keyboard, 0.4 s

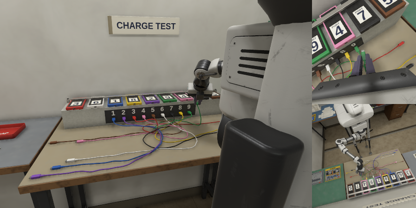R 213 290 852, 8 82 57, 99 0 -13, 11. Base. Camera 410, 0 33 94, 100 0 0

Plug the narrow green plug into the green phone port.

> a86 s11 q16 x11
